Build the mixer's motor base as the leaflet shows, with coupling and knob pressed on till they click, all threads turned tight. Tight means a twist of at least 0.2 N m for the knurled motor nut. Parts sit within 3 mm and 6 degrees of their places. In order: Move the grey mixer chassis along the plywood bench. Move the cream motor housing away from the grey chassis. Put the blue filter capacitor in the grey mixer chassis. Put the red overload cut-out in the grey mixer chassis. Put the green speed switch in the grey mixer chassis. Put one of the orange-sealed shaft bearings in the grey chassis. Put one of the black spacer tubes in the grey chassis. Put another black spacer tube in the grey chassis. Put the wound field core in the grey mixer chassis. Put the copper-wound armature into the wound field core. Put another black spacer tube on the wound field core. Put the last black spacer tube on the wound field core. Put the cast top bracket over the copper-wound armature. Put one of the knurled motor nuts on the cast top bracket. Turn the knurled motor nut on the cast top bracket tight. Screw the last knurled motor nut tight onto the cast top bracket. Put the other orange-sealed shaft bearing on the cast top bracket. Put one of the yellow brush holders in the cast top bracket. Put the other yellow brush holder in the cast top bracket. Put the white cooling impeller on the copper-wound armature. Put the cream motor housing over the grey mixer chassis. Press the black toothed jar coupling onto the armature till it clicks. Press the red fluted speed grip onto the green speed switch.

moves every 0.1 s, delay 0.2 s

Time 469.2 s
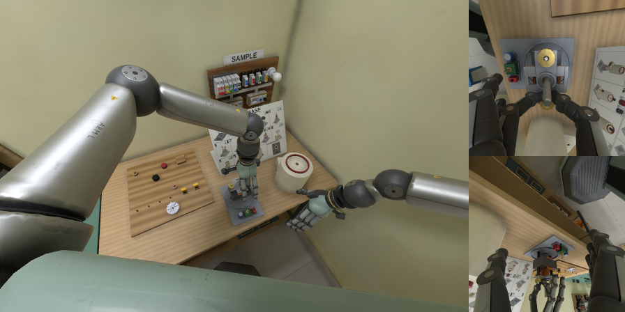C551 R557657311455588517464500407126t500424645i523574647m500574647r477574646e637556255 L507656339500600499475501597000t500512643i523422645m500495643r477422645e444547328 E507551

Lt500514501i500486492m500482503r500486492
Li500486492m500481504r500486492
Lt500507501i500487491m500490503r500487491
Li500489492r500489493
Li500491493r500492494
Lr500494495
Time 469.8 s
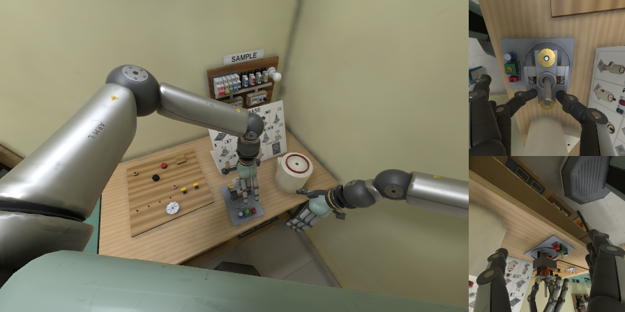C551 R557657311455588517464500407126t500424645i523574647m500574647r477574646e637556255 L507656339499600499475501597031t500525644i523408637m500476646r477408637e444547328 E507551

Li500496497
Lr500497498
hold
hold
hold
hold
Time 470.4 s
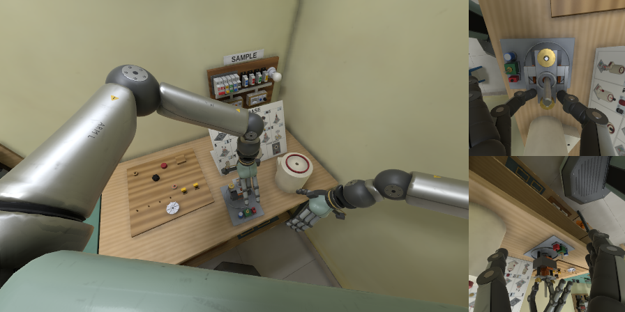C551 R556657311455588517464500407126t500424645i523574647m500574647r477574646e637556255 L507656339499600499475501597032t500525645i523397629m500476647r477397629e444547328 E507551

hold
L503499500t500499500m500503500
L507498501501500499500t500495499i500503502m500509498r500502502
L507498501t500490497i500506505m500515495r500505504
L504498501501500500500t500500501i500499499m500498500r500500499
L503498501501500500500t500503501m500493502r500498498
L504498501
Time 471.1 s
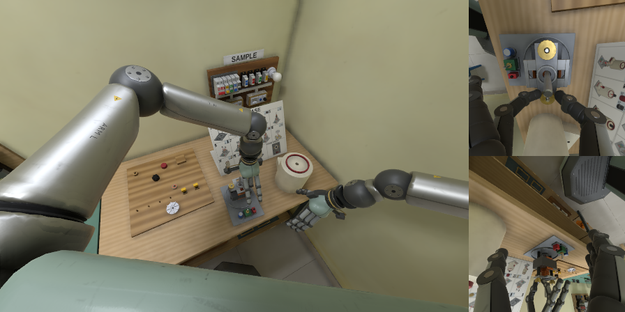C551 R556657311455588517464500407126t500424645i523574647m500574647r477574646e637556255 L510656339500600499474500597019t500521644i523401632m500484644r477401632e446547328 E507551

L501499500501495499500t500501501m500498501
L499499499501488499500
L498499499500477500500m500501500
L499499499500468500500
L499499499500463500500
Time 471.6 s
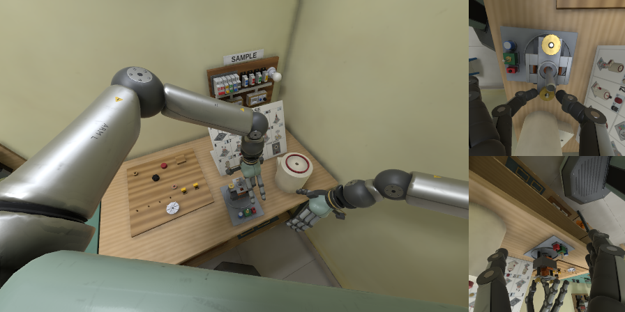C551 R556657311455588517464500407126t500424645i523574647m500574647r477574646e637556255 L511656340500600501462499593029t500524645i523398629m500478647r477397629e446548328 E507551

L499499499500463499500t500497500m500502500
L499499499500463499500t500495500m500505500e497509500
L498500499500467499500t500497500m500502500
L499500499500491500500t500495498i500501501m500506498r500502501
L499499499500518500500t500491497i500505505m500512496r500506505
